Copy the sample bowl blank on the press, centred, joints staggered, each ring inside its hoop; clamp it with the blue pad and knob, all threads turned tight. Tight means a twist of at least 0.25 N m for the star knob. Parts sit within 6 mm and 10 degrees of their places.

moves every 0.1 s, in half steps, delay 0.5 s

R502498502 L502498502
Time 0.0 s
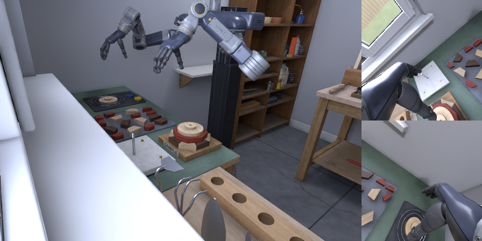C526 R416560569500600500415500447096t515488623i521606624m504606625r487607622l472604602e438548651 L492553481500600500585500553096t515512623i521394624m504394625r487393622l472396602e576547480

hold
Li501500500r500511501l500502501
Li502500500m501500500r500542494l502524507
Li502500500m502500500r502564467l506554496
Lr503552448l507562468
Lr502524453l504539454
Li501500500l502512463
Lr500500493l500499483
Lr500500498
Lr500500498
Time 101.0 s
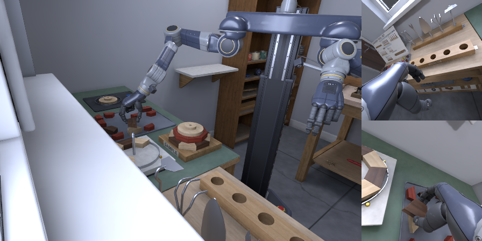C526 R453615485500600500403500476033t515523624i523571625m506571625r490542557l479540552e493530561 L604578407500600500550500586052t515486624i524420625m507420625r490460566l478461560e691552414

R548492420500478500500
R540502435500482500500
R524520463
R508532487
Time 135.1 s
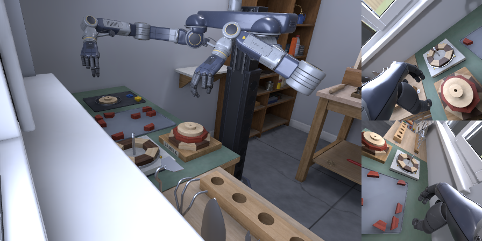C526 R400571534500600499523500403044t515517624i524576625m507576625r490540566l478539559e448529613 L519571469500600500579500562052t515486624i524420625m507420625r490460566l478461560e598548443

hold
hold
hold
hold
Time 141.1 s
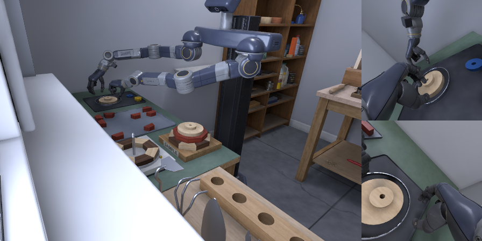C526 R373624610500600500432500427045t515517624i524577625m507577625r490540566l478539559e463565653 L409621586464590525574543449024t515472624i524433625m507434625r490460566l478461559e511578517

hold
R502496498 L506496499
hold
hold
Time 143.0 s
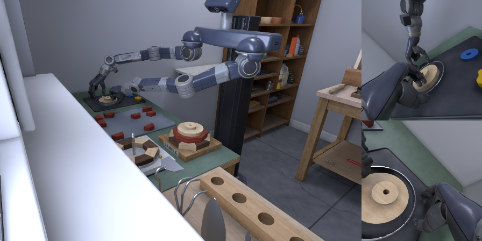C526 R374631610500600500431500428045t515517624i524577625m507577625r490540566l478539559e464567654 L408629585464590525573544448024t515472624i524433625m507434625r490460566l478461559e512582520

Rt504499500i502498500 Lt501492499
Rt505499501 Lt501490498
R509494491 L504496503t501489498
R509474491t506499501i502497500 L504474503t501488498
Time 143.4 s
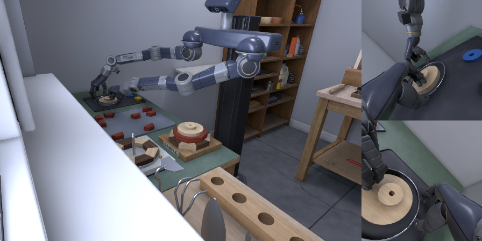C526 R377631608499600501430500428045t512517624i523578625m507577625r490540566l478539559e465566655 L406628587464590525574544448030t514478625i524433625m507434625r490460566l478461559e512581526

R509448491t506499500 L504448503t501487498
R509422491t507499500e499456504 L504416501t501485498e485458465
R510404489e499442504 L506398499t501483497
R513398484t507500500i502497499 L509394493t501482497
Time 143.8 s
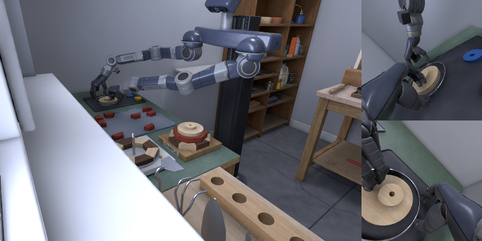C526 R377630608499600500430500429045t512517624i523578626m507577625r490540566l478539559e465566656 L406628587465590525574543448030t515479625i524433625m507434625r490460566l478461559e512581527

R518404472 L513398484t501481497
R526418447 L518412460t502481496
R536436424i502498500e496454489 L528432437t502480496e508466420
R544460406t507501500e492460485 L534458420t502480495
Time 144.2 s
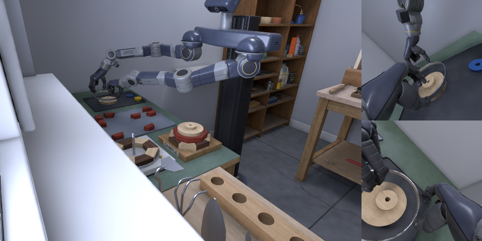C526 R377616608499600501430500428046t514516624i523577626m507577625r490540566l478539559e466557657 L406614587464590525574543448031t515479625i524433625m507434625r490460566l478461559e509573519

R548482398e489468480 L539478413t502479495
R548494396t507501500 L540490411
R550496396 L538494411t502479495
R550496396t507502500 L537498413
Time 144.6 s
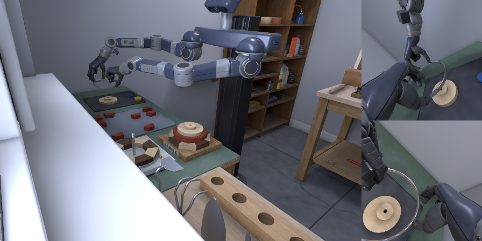C526 R380598600499600501430500429046t514516624i524577625m507577625r490540566l478539559e466547657 L410597578464590525574543448028t515477625i524433625m507434625r490460566l478461559e510564504

R552498395t508502500e473504464 L537496413t501479494e546516436
R552498395e467520461 L539496413e548512438
R552498395e466518455 L537496413e551518445
R552498395i501497500e466518446 L537498413e552526453
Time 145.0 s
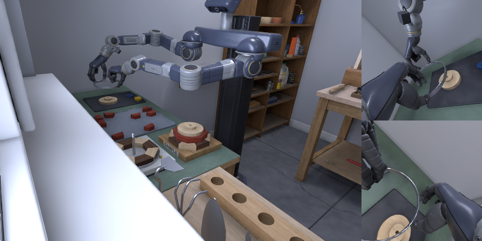C526 R388596580499600501430500429046t514516624i524577625m507577625r490540566l478539559e463541652 L418594558464590525574543448026t515475625i524433625m507434625r490460566l478461559e518565484

R552496393i501496500e466510440 L537498413e553524457
R552496393e469498435 L537498413
R552496395e472490429 L537496413
R554496395e475490423 L537498413t503480494
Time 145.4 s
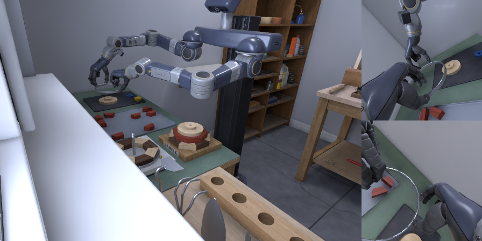C526 R397596560499600501430500429046t515517624i524578625m507577625r490540566l478539559e458542645 L427594538464590525574543448024t514473624i524433625m507434625r490460566l478461559e529568470

R554496395t508502500e478490418 L537498415500500502500t503481495
R552496395e480494414 L537498415
R552496395e485496411 L537496415t503481495
R554498395e490498407 L537498415
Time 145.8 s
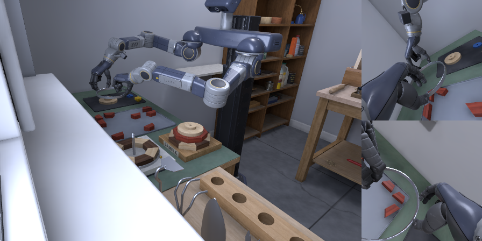C526 R405596540499600501430500429045t515516624i524577626m507577625r490540566l478539559e452542632 L435594517464590525574543448024t514473624i524433625m507434625r490460566l478461559e542572460

R554496395e496500408 L535500414t503482495
R554496395e501502401 L535500414
R554496397t509502500i501496499e507504402 L537500417t503483495
R556494397e513506401 L537498417
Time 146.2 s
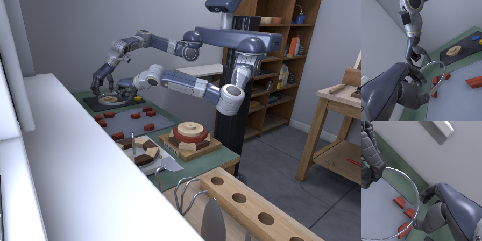C526 R413596520499600501430500429045t515516624i524577626m507577625r490540566l478539559e448540616 L443594497464590524574543448023t515471624i524433625m507434625r490460566l478461559e554576455

R556496397e519510400 L535498416
R554496397t509503500e527510399 L535498416t502484496
R554496397e535510398 L534500418
R556496397e544514397 L534500418
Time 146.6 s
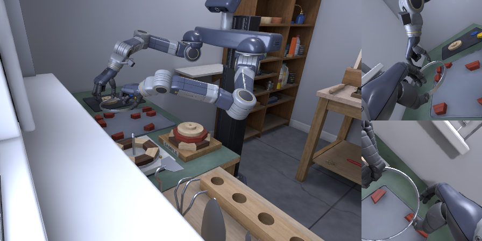C526 R421596499499600501430500429045t515516624i524577626m507577625r490540566l478539559e448540597 L452594477464590524574544448022t515471624i524433625m507434625r490460566l478461559e563578452

R556496399e552518399 L534498418t502484496
R556496399e564520396 L534498418t502484496
R553498401e578522396 L532500420
R550508410t509504500 L527508429t502485496
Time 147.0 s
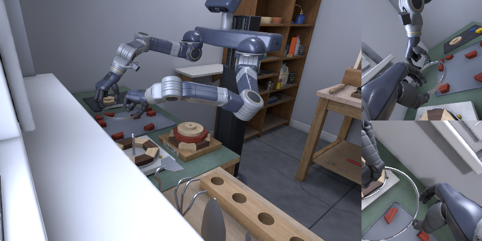C526 R430596479499600501430500428046t515516624i524577625m507577625r490540566l478539559e454541577 L460594456464590524574544449023t515471624i524433625m507434625r490460566l478461559e567578451

R546518424i501496500 L523520443
R535544453 L511544469
R525566480498498500500 L501566496
R517566492 L494566511t502486496
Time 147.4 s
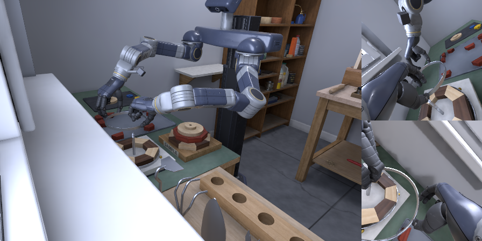C526 R438596459500600501430501428046t515516624i524577625m507577625r490540566l478539559e466545556 L469594436464590524574544449023t515472624i524433625m507434625r490460566l478461559e567574450

R517552494 L494552511
R519528495 L494528511
Rt509504499 L496510512
hold
